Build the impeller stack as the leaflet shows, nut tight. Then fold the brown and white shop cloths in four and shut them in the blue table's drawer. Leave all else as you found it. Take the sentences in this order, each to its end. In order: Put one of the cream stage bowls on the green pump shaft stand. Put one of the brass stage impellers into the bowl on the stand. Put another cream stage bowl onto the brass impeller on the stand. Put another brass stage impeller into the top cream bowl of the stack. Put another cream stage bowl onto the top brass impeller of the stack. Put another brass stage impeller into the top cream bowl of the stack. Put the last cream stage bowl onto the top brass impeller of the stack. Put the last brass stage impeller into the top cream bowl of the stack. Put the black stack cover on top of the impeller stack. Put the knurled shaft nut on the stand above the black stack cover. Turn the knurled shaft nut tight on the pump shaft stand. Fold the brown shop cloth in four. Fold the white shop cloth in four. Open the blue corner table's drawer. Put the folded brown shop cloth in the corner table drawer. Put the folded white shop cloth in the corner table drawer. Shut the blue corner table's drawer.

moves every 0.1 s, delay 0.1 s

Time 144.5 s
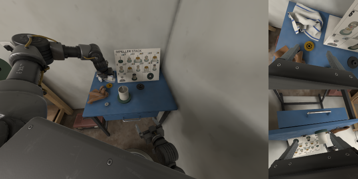C551 R522651303467547582407500462110e552643183 L447641397495591542599500512094e404550340 E518550

L492525507
L495516504
L498507502501499500500
hold
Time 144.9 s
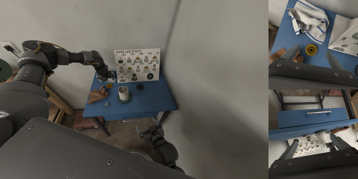C551 R522651303467547582407500462110e553643183 L445648399494591542599500515094e404554340 E518550

hold
hold
hold
L500502500500500500494
L500504500
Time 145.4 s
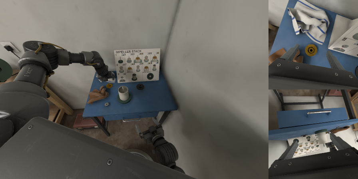C551 R522651303467547582407500462110e553643183 L445648399494590542599500516094e405555340 E518550

L500507499
L500510499500500500494
L500513499
L500516500500500500494
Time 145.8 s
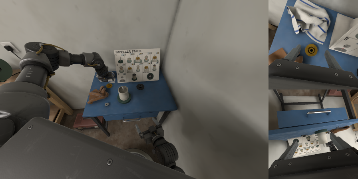C551 R522651303467547582407500462110e553643183 L445651399493590542599500516081e405556341 E518550

L499516500
L499515499500500500494
L500513499
L500511500500500500494
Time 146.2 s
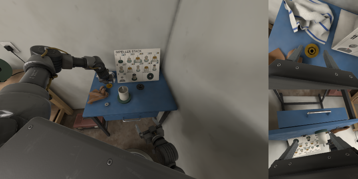C551 R522651303467547582407500462110e553643183 L444657399493591542599500516069e406560341 E518550

L500510500
L500509499500500500494
L500507500
L501505500500500500494
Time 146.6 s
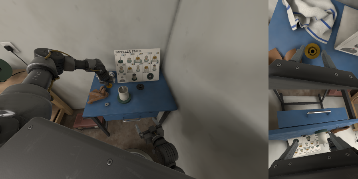C551 R522651303467547582407500462110e553643183 L444662399493591542599500516057e407563341 E518550

L501503500
L501502500500500500494
L500501500
L500500500500500500494
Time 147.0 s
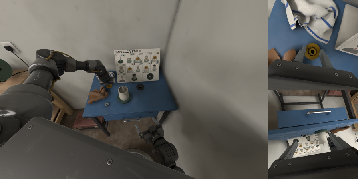C551 R522651303467547582407500462110e553643183 L444663399493591542599500516045e408564341 E518550

hold
L500500500500500500496
hold
L500500499500500500494
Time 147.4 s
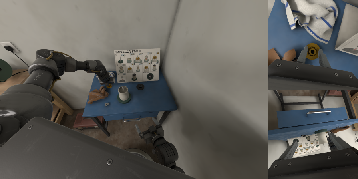C551 R522651303467547582407500462110e553643183 L444663399493591542599500516035e408564341 E518550

hold
L500500500500500500494
hold
L500500500500500500494
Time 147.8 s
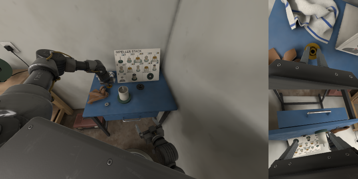C551 R522651303467547582407500462110e553643184 L444664399493591542599500516024e408564341 E518550

hold
L500499500500500500494
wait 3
L500497500
L500494499
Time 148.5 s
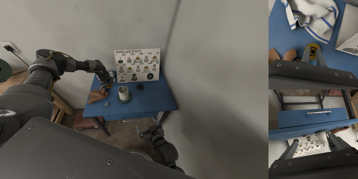C551 R522651303467547582407500462110e553643183 L444663399493591542599500516021e408564341 E518550

L502486498500501500500
L504478497500503500500
L506466495500505500500
L509458492500506500500e491472498
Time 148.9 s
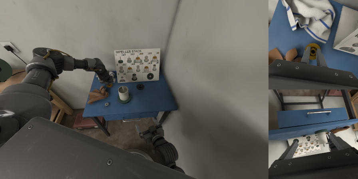C551 R522651303467547582407500462110e553643183 L445659398494591542599500514021e406561341 E518550

L512452489500507500500
L514449487500509500500
L515449486500510500500
L516452486499510500500
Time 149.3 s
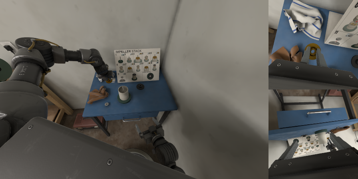C551 R522651303467547582407500462110e552643183 L449640394499590543600500504021e402550339 E518550

L519459483499509500500
L523469480500509500500
L527482476500509500500e509484502
L530491473500510501500e514488505
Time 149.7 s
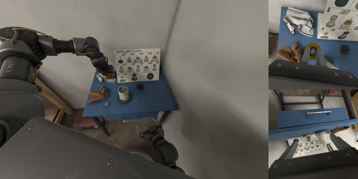C551 R522651303467547582407500462110e553643184 L457624388504590543600499491021e400541337 E518550

L532497471499510500500
L533499470500509500500
L533500470500509500500
L532500470500509500500
